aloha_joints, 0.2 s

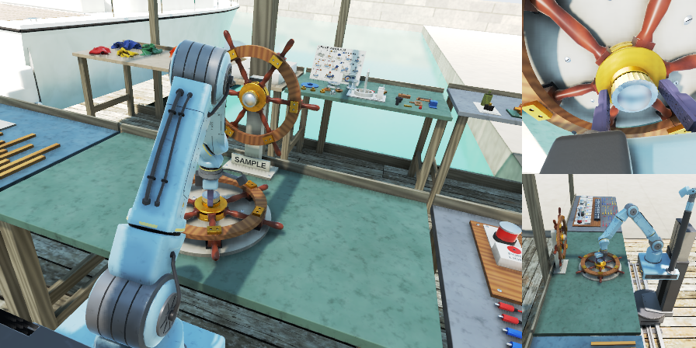R joints -3 35 13 109 -24 45 -103, 532 108 74, -1 0 -100, 90 43 -1, 63. Torso joints 526. Base. Camera -251 -288 651, 84 26 -48, 34 -94 8
[-0.055, 0.610, 0.233, 1.896, -0.414, 0.780, -1.805, 0.88, 0.526, 0.000, 0.000, 0.000]

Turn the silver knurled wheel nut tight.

[0.054, 0.638, 0.355, 1.869, -0.532, 0.818, -2.190, 0.33, 0.527, 0.000, 0.000, 0.000]
